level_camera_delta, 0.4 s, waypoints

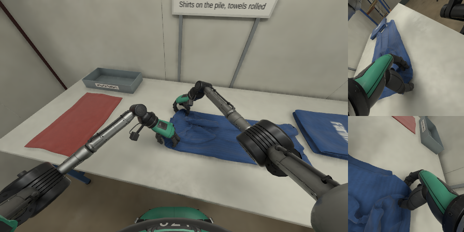R 47 528 515, 4 100 -2, -86 5 51, 51, tips 15 13 124, 24 79 125, 6 80 125, -10 40 66, -21 40 59. L -30 527 305, 5 100 0, -98 5 17, 47, tips 15 -15 125, 24 -76 125, 6 -77 125, -10 -40 66, -21 -39 60. Base. Head 0 43. Camera 1344, 0 74 68, 100 0 0

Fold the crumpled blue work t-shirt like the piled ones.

R505503498499500499487t500506500i500493500m500492500l500500500 L504502500500500500486t500493500i500508500m500508500r500500500l500500500 B500500500 E499500
